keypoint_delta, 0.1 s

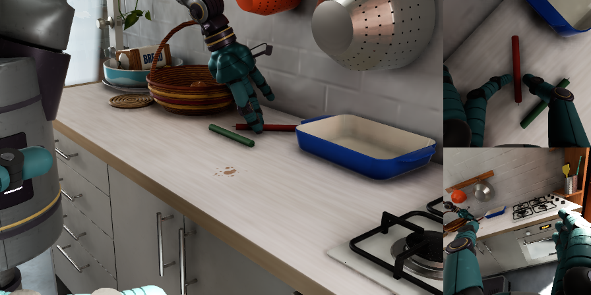R -136 247 423, 80 7 59, 55 31 -78, 202, tips 0 -119 232, 37 116 235, 0 116 235, -37 116 235. L 100 472 1470, 41 91 -7, -15 -1 -99, 27, tips 0 30 232, 37 -164 207, 0 -26 235, -37 -164 207. Camera 501, 0 35 94, 100 0 0

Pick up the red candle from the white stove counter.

R500500500500500501500499501 L499505501502500522496499485t500495500i500500500m500505500r500500500
